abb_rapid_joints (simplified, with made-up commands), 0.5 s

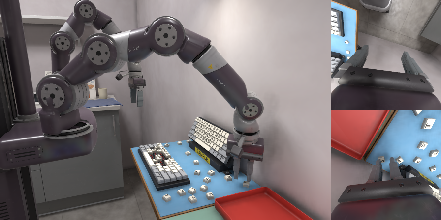R joints 29 51 14 72 14 42 -80, 517 -406 36, 11 11 -99, -65 76 1, 24. L joints -2 5 20 113 0 42 2, 383 177 177, 0 0 -100, 0 100 0, 94. Torso joints 692. Base. Camera 67 -816 369, 42 88 -22, 90 -44 -2
T_ROB_R: MoveAbsJ [29.3,50.8,13.9,71.8,13.5,41.6,-80.0], v10, fine, tool0;
T_ROB_R: g_MoveTo 23.8;
T_ROB_L: MoveAbsJ [-1.9,5.4,20.2,112.8,0.0,41.5,1.9], v10, fine, tool0;
T_ROB_L: g_MoveTo 94.0;
Set_torso [691.6];
Set_base [0.0,0.0,0.0];

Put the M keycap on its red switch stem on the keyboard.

T_ROB_R: MoveAbsJ [29.8,52.7,13.2,69.6,14.1,41.7,-78.3], v30, fine, tool0;
T_ROB_L: MoveAbsJ [-1.9,5.5,20.2,112.8,-0.1,41.6,2.0], v10, fine, tool0;
Set_base [0.1,0.0,0.0];
